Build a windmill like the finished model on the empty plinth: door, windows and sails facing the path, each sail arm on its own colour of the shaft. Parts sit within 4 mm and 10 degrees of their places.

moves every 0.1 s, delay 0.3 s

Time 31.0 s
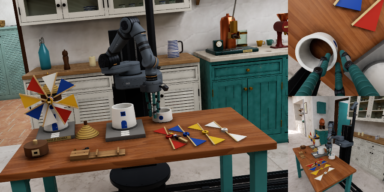C514 R503631677500600500511500401034e479506696

hold
hold
hold
hold
hold
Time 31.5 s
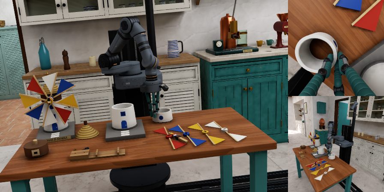C514 R503631677500600500511500401017e479507696

hold
R500490500
R498479499
R493467497
R487457495500498500500
R480450492500496500500
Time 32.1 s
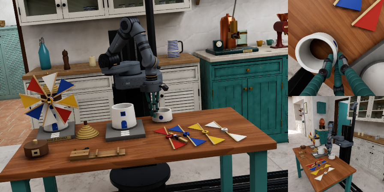C514 R503630677500600500511500401016e479506697

R475449490500495500500
R470452486500494500500
R465456481501494500500
R459466476501494501500
R454477472500494501500
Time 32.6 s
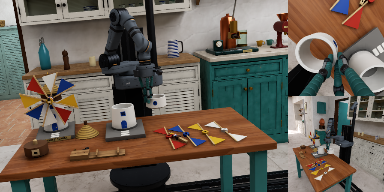C514 R495606673500600499516499401016e463493705

R451487470500494500500
R449494470500495500500
R452500471499495501500e482510487
R459503475499496501500e485509487
R471506483
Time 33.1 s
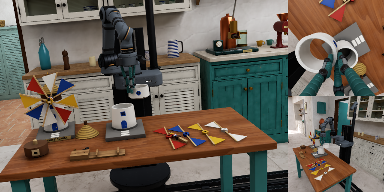C514 R472590659501600500528500404016e450490707

R483507489
R493505495
R498501499
hold
hold
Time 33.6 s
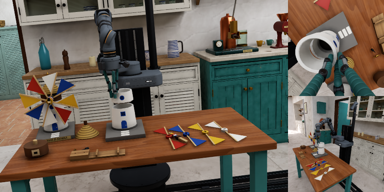C514 R453592647500600500533500406016e443494701

R501506499501499499500
R502512499501499498500
R502511499501499499500
R501507500
R501505501
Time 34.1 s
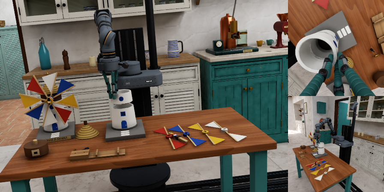C514 R453593647500600500534500406016e443495700

R500504500
R499504500
R499503501
R500502501
hold
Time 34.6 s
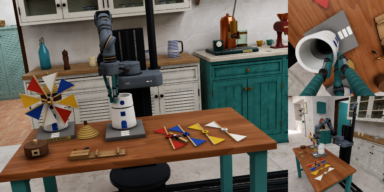C514 R453598646500600500535500406016e443496697

hold
R500500500
hold
hold
R500500500500500500518
hold
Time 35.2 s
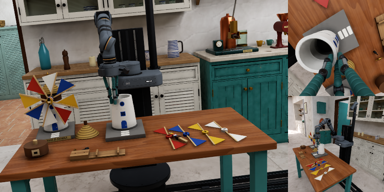C514 R453599647501600501534500406016e443496697

hold
hold
hold
hold
hold
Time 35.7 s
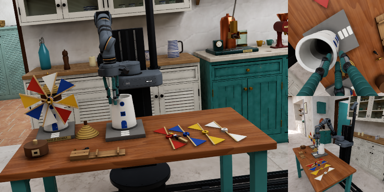C514 R453599647501600501534500406032e443496697

hold
R500490501
R499480500500500500515
R497477498
R491480496500501500500
R477485488499505501500
R463491481499509502500
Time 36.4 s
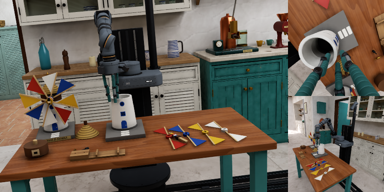C514 R453595647501600500534500406035e443495699

R452497475497516504500
R446501471495521506500
R445504470494524506500
R444507469493525506500
R445511468492524506500e481519482
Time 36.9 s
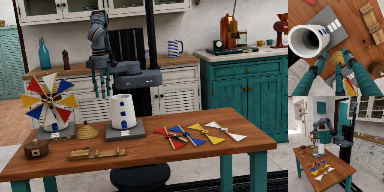C514 R438588638498600498521498402049e438496696

R446515467491524506500
R447518468490524505500
R447520468490524505500
R447522469489524504500
R447523471488524504500
